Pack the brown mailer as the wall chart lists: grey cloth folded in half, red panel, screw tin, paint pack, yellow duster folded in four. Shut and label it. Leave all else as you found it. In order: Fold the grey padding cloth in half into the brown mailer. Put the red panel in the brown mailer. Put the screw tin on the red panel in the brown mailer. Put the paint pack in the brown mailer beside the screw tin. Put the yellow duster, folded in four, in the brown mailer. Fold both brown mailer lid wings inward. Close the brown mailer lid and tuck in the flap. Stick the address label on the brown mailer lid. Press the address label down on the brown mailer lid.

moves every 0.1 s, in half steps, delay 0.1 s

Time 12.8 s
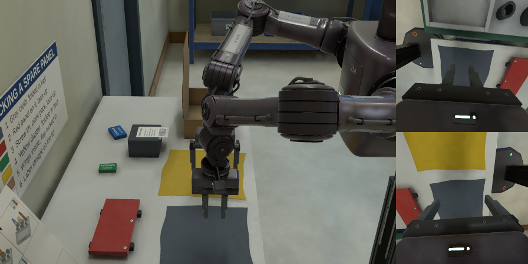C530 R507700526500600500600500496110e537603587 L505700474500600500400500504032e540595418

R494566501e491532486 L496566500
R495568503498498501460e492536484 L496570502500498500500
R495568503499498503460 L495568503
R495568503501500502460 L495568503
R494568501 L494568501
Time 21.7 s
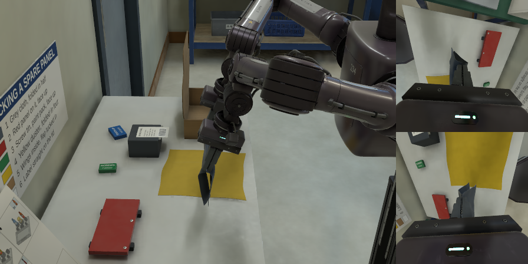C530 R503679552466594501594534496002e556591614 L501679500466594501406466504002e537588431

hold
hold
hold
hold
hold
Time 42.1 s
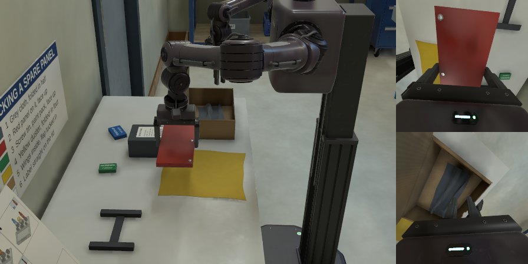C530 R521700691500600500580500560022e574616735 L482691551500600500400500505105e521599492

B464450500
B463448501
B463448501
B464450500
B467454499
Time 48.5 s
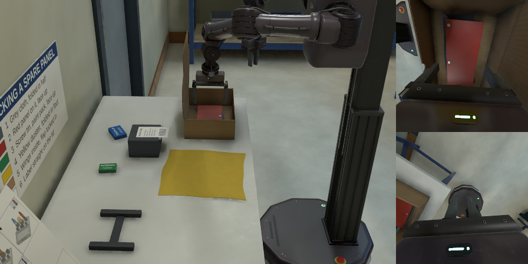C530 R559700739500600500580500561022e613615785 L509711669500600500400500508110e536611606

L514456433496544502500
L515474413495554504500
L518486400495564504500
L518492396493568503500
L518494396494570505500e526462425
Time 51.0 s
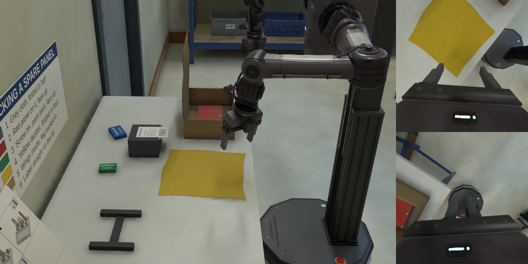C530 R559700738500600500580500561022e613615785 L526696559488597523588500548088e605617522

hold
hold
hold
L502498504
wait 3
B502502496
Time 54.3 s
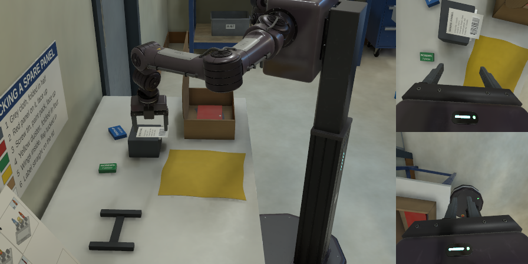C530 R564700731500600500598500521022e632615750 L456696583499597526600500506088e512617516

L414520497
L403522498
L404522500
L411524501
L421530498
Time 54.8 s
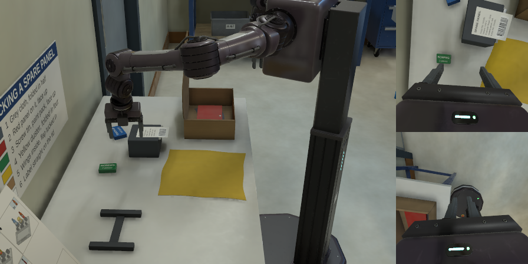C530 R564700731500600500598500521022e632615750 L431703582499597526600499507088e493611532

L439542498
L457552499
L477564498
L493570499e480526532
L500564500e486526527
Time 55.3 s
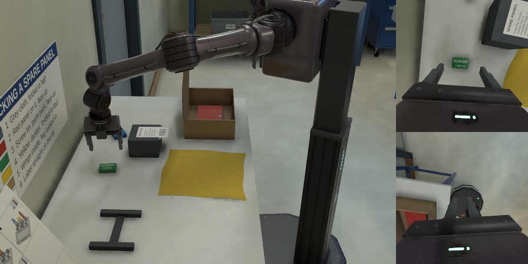C530 R564700731500600500598500521022e632615749 L418715582499597526600499506088e485615543

L502550499e488524521
L504530500
L504514498
L502504499
hold
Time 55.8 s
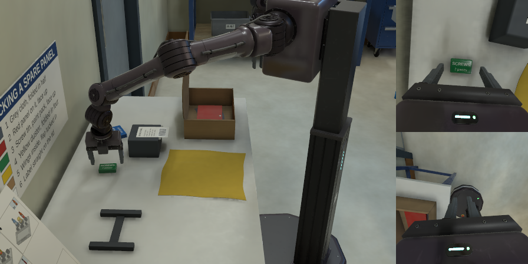C530 R564700731500600500598500521022e633615749 L418728582498597526600500507088e483620547

hold
L501504502
L499512503
L499522503
L500526500
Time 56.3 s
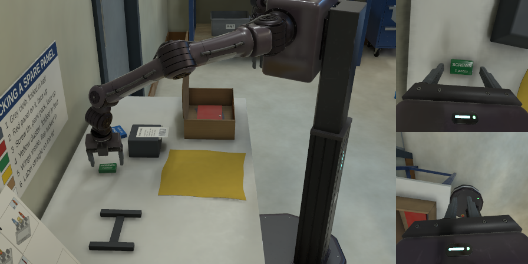C530 R564700731500600500598500521022e632615749 L417730583499597526600500507088e482621549

L502520499
L502510499
hold
hold
L503498501500500500493
hold
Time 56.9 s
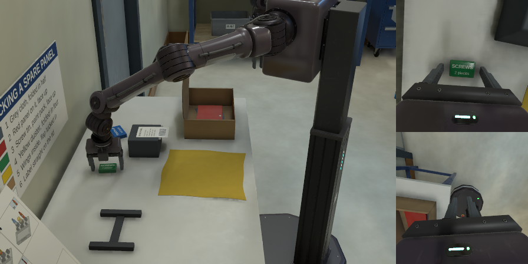C530 R564700731500600500598500521022e633615749 L417734583498597526600500507088e481624551

L502498499
hold
L502498499500500500493
hold
L503498501500500500493
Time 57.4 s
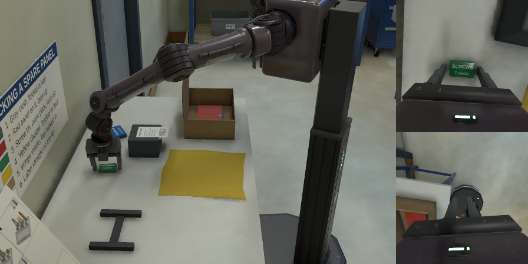C530 R564700731500600500598500521022e632615749 L417734583499597526600500507074e481624551

hold
L502498499500500500493
hold
L504498498500500500493
hold
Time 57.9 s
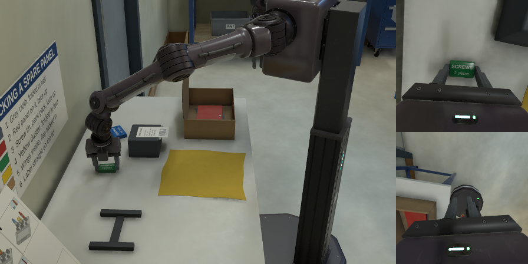C530 R564700731500600500598500521022e632615749 L417734583499597526600499507060e481624551

hold
hold
L503476501
L503452501
L502434499
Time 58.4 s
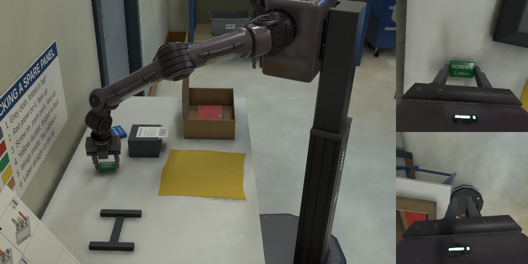C530 R564700731500600500598500521022e632615749 L417729583499597526600500507059e482621549

L504424498
L507422501
L513426500
L524436499
L540444500
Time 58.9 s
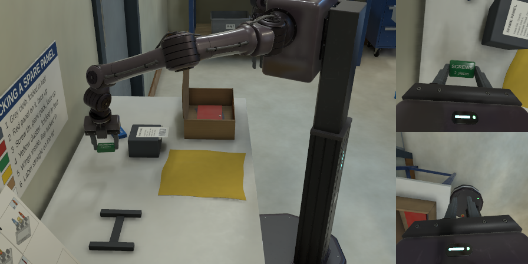C530 R564700731500600500598500521022e632615750 L420709583499597526600500507059e487612540

L558454501
L571464499
L583472497500500500500
L591476500
L594476501
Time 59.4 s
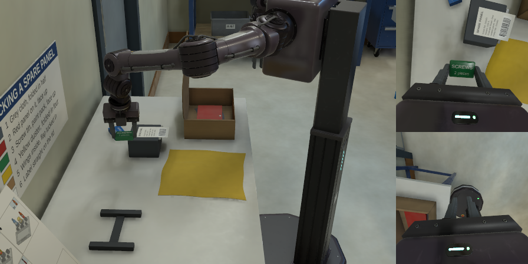C530 R564700731500600500598500521022e632615750 L440700582498597526600500507059e501613524

L589478501
L578482500
L562486499
L540490500
L521494501
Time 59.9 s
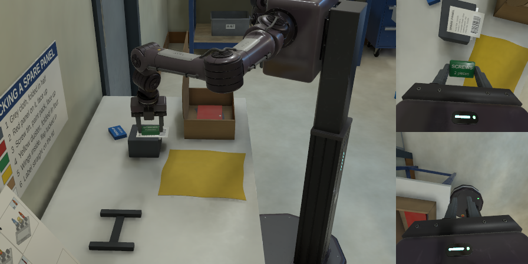C530 R564700731500600500598500521022e632615750 L458696582498597526600500507059e513617515

hold
hold
hold
hold
B500499501
B496495508
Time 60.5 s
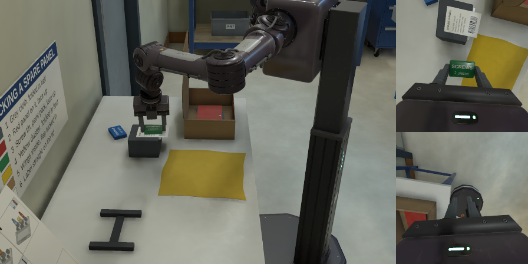C530 R564700731500600500598500521022e632615750 L459695582499597526600500507059e514617515

B489486522
L507496501 B482475538
B477466552
B473460561
B470456566
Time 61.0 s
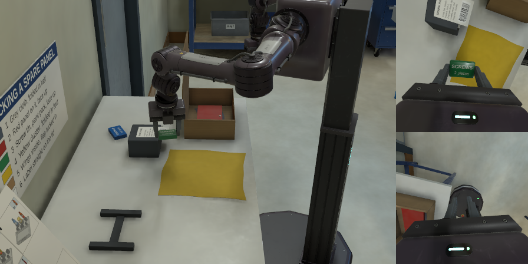C530 R563700733500600500594500533022e628616763 L479695572495597526598500520059e548618513

B470455568
B472457566
B475462560
B478468551
B483476538
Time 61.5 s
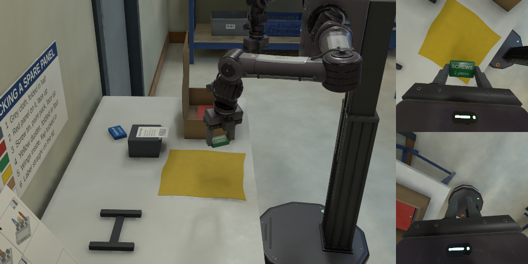C530 R561700737500600500584500554022e618615779 L516695562489597524591500541059e590617518

B490486522
hold
hold
hold
hold
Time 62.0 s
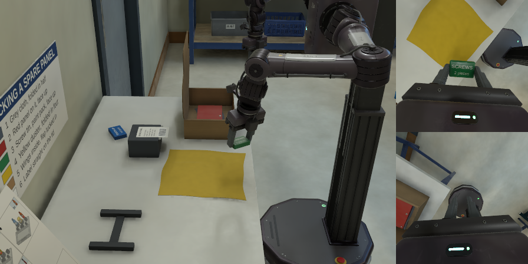C530 R559701738500600500580500560022e613615784 L527696559488597523588500548059e605617522

hold
hold
hold
hold
hold
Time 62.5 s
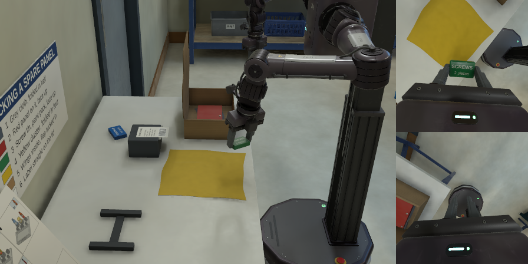C530 R560700738500600500580500560022e614615784 L528695560488597523588500548059e606617522

hold
L498500528500492500500
L490502558500484500500
L486504580500478500500
L483506593500472500500
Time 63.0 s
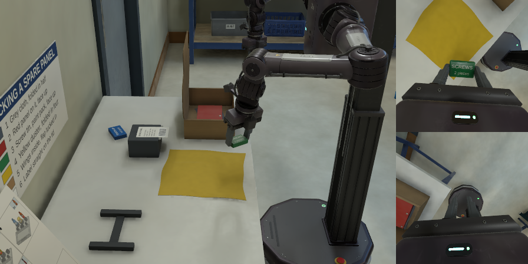C530 R560700738500600500580500560022e614615784 L526696568486597522583500555059e600615522

L480506596501470502500
L480504596501470502500
L482504595500470500500e407476532
L483506597500472500500e400474542
L482506595501472502500
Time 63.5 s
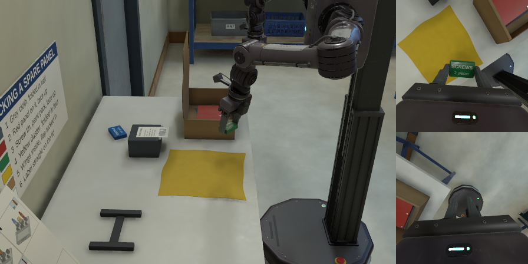C530 R560700738500600500580500560022e614616784 L520698594481597516565500576059e576610530

L484506595501470502500
L484504595500470500500
L482504595500470500500
L482506595500470500500
L482506595501470502500
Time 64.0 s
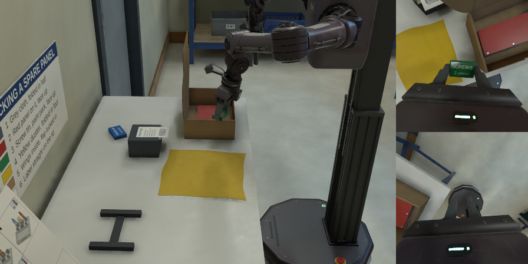C530 R560700738500600500580500560022e614616784 L515700621477597510541500591059e551608551

L483506593501470502500e436502598
L483506593500472500500e444506605
L484510590502474499500e455512604
L486516582501474502500e468514598
L488528563501480502500
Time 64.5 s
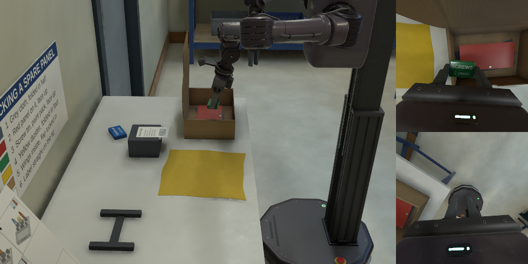C530 R560701739500600500580500560022e614615784 L510703645475597504517500598059e539610574

L492542544500486500500
L498558523500492500500
L499570507501496502500
L500568500
L502560499
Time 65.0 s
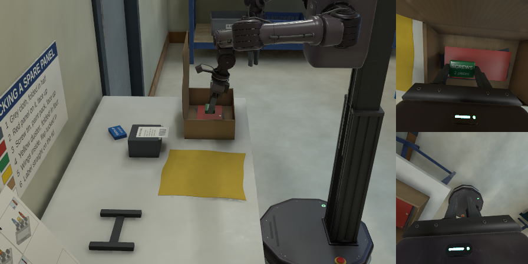C530 R560700739500600500580500560022e614615784 L508719657474597501505501600059e535621590

L502546499
L503532496
L503520496
L501510497500500500517
hold
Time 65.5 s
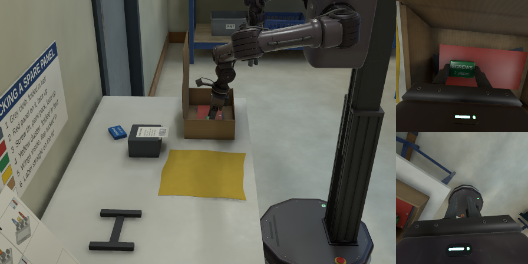C530 R560701739500600500580500560022e614615784 L508729657474597501505500600059e536626591

hold
hold
hold
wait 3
L503498496
hold
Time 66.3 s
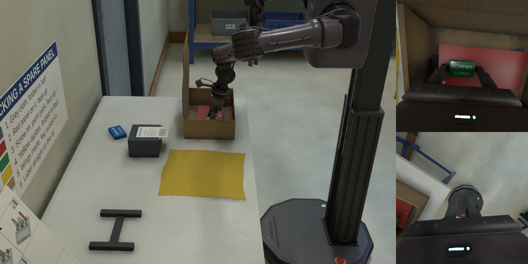C530 R560701739500600500580500560022e614615784 L508729657474597501505500600076e536626591

hold
hold
L501470497
L503440496
L502418495500498500500
L503408492502496499500e498448483
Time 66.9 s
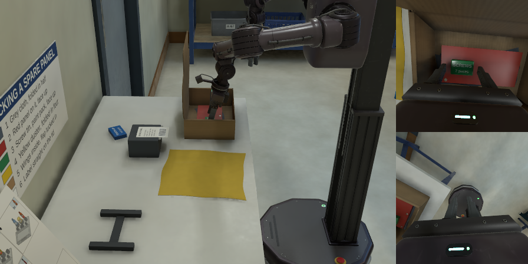C530 R560701739500600500580500560022e614615784 L508723657474597501505500600076e536622590

L506416479502486499500
L508432461501474497500e504454480
L510452442502458495500e507452474
L513470425504444494500e512454461
L517484412504436494500e516454459
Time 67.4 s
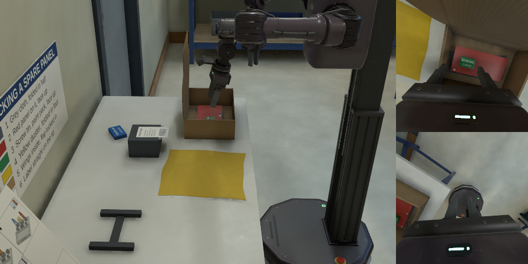C530 R560700739500600500580500560022e614615784 L510702646477597496479499598076e537606580

L518492405504430494500e518470451
L520492404505428493500e523478447
L520492404505428493500e528480442
L520494404504428494500
L520494404504426494500e534498437
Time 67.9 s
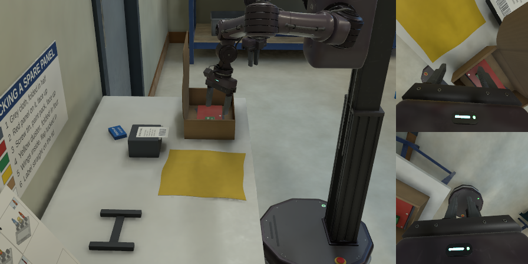C530 R560701739500600500580500560022e614615784 L514699621488599489422498563076e545600563

L520494404506428495500e544488434
L518492405508428498500e550496434
L520492404507428501500
L520492404507428501500
L520494404507428501500
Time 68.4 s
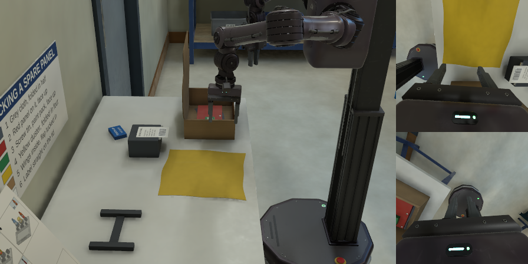C530 R560700739500600500580500560022e614615784 L519698597497600491400498504076e557600546

L520494404507428501500
L518494405505428502500
L517492407505430502500
L515492421505442502500
L512494438505454502500
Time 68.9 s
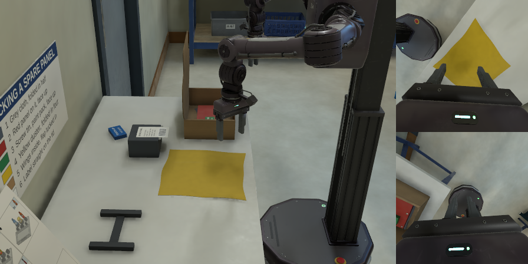C530 R560700738500600500580500560022e614615784 L523696568501600498425499434076e582608527

L508498461503470501500
L506498479500484500500
hold
hold
hold
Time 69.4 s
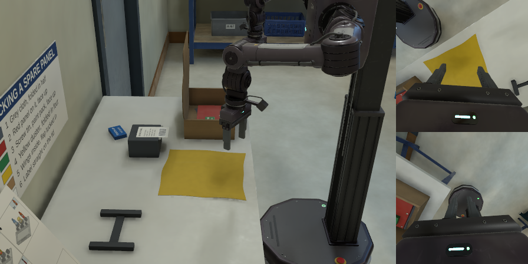C530 R560700738500600500580500560022e614615784 L525696560500600500439500420076e587610526

hold
L502500499
hold
B503502496
B510506485
B521512470
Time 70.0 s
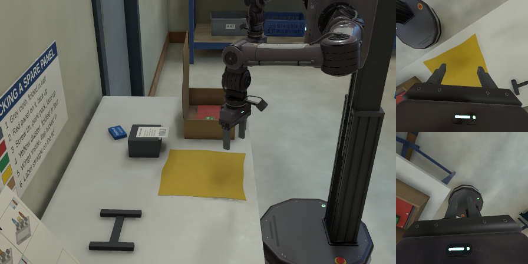C530 R560700739500600500580500559022e614615784 L523695561500600500438500421076e582610525

B531518455
B540522443
B546524436
B548526433
B547525433
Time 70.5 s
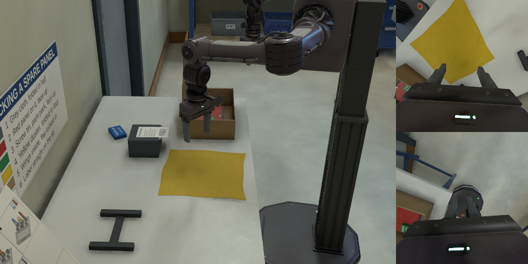C530 R557700742500600500591500542022e620615774 L485696575500600500424500435076e532610530

B543523438
B537520446
B528516458
B519510473
B508504489
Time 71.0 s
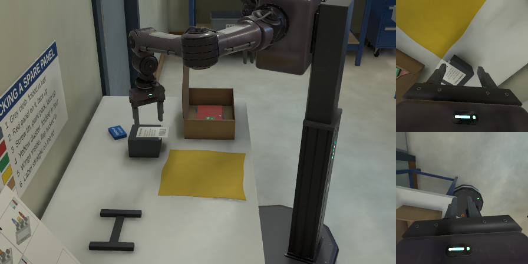C530 R555700746500600500597500524022e624615766 L452696596501600500413500451076e496610540

hold
hold
hold
hold
hold
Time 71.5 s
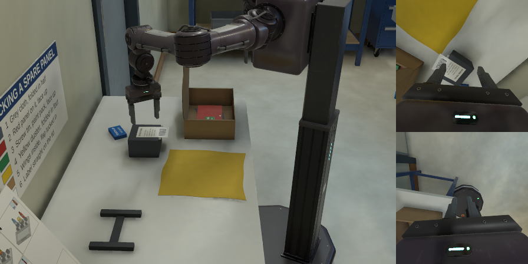C530 R556700746500600500598500522022e624615766 L451695599500600500412500453076e492610542

hold
hold
hold
hold
L477506531
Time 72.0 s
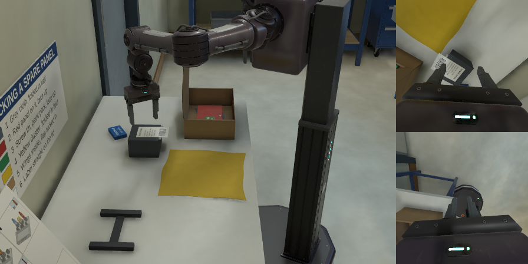C530 R555700746500600500598500522022e624615766 L450696599500600500412500453076e492610542

L451512564
L442516577
L443516579
L444516578e446494591
L444514576e452498594
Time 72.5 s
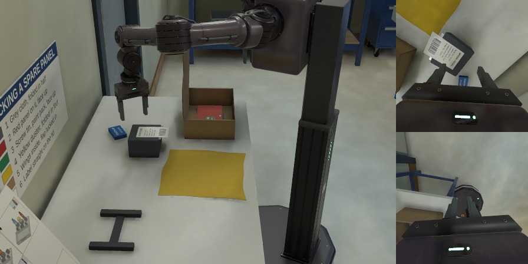C530 R555701747500600500598500522022e623615766 L438699615501600499412500453076e479607558

L444514576e459500600
L443518574
L445522571
L453528563
L465540546
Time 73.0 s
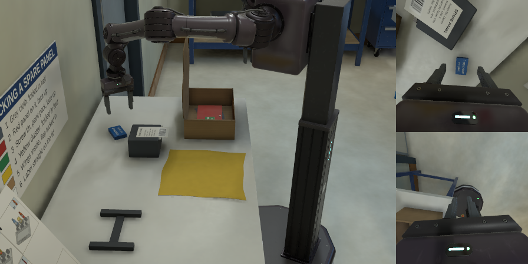C530 R555700747500600500598500522022e624615766 L421705638501600500412500453076e468610590

L476550529
L487562515
L495570504
L499564498
L501548497
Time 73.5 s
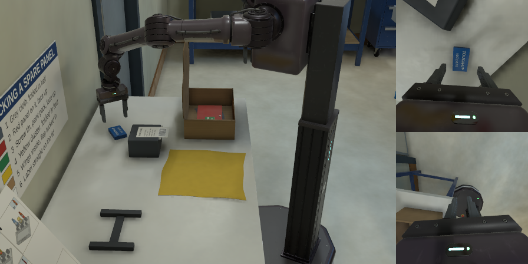C530 R555700746500600500598500522022e624615766 L416722645501600500412500453076e468621602

L503530496
L501516497
hold
hold
hold
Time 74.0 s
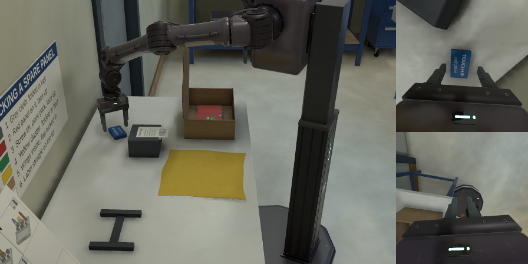C530 R555700746500600500598500522022e624615766 L415728645500600500412500453076e468624604

L507504501
L511514504
L508522503
L504524500
L504520498500502500500
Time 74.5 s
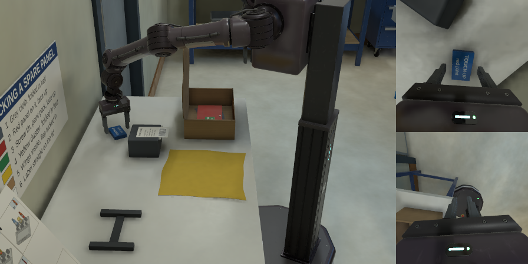C530 R555700746500600500598500522022e624615766 L417732646500600500412500453076e469626605

L501512497
hold
L503500496
L503498496500500500495
hold
hold
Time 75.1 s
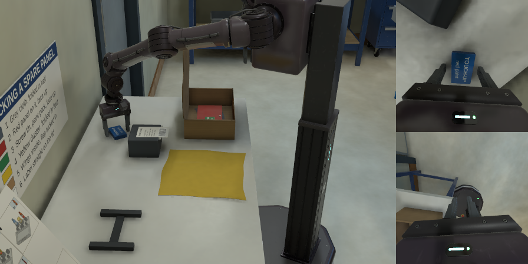C530 R555700746500600500598500522022e624615766 L417735646500600500411500454076e469628606

hold
L503500496501500502495
hold
L504498498502500499495
hold
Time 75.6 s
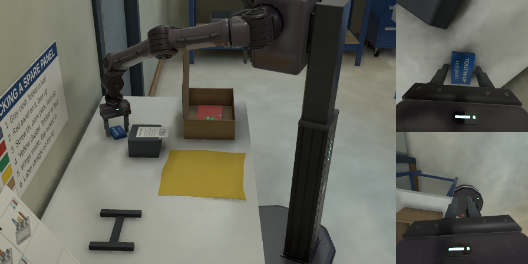C530 R555700746500600500598500522022e624615766 L417735645500600500411500454062e469628605

L502498499500500500495
hold
L503498496500500500495
hold
L503498496500500500495
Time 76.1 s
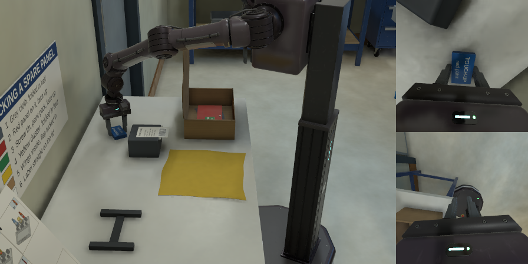C530 R555701747500600500598500522022e624615766 L417735646500600500411500454052e469628606

hold
L502498499500500500495
hold
L503500496500500500495
hold
L503498496
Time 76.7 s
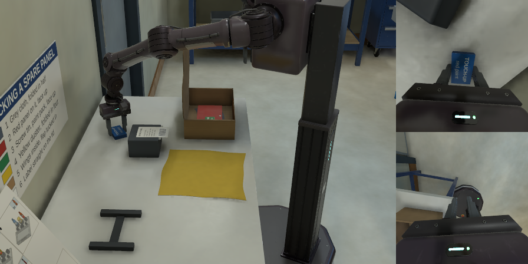C530 R555701747500600500598500522022e624615766 L417735646500600500411500454049e469628606

L503494496
L501476497e498484501
L502452499e495464494
L503432496
L505422496
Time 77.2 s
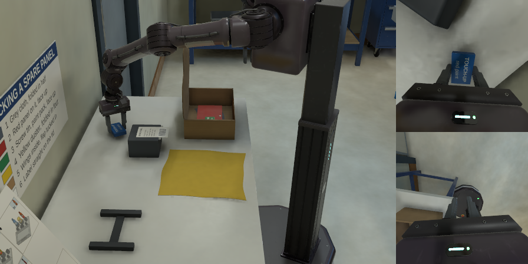C530 R555700747500600500598500522022e624615766 L417728646500600500411500454049e468621602

L505420493
L509426487
L519436475
L528446462
L538460446
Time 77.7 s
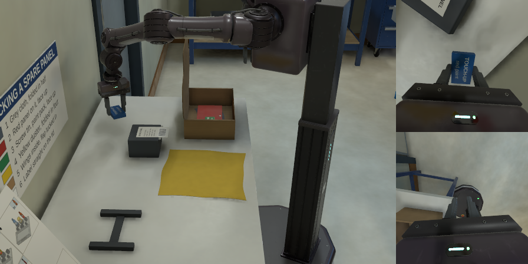C530 R555701747500600500598500522022e624615766 L419709643500600500411500454049e468612593

L548470434
L555476426e523480415
L557480421
L557482421500498500500
L557482421
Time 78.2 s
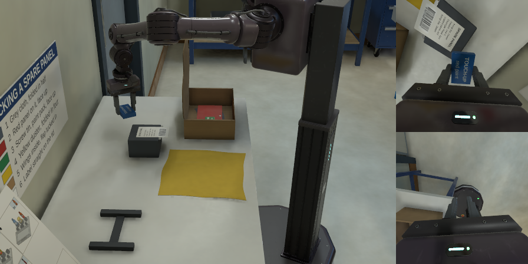C530 R555700746500600500598500522022e624616766 L431701625500600500411500454049e473606569

L557482421
L556482424
L550484434
L540488449
L525492468
